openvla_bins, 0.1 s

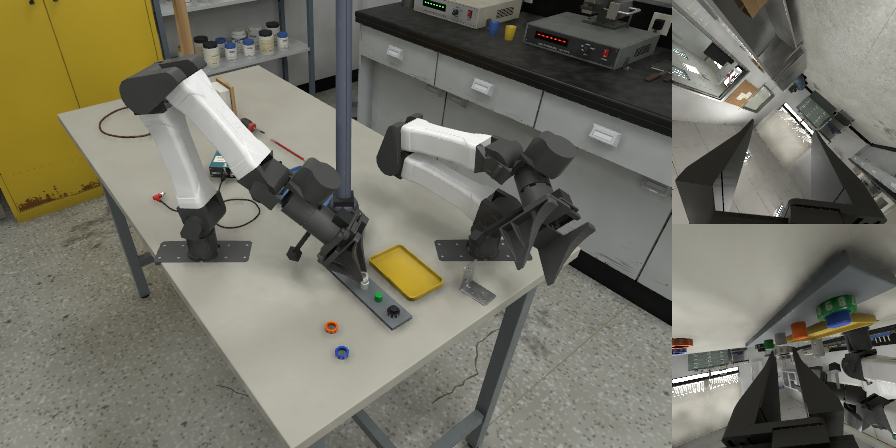R 44 95 946, 78 61 14, 32 -58 75, 23. L 333 78 824, -2 77 -64, 82 38 44, 75. Camera 694, 0 -79 -61

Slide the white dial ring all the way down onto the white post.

128 130 129 128 127 129 43 128 128 128 128 128 128 255
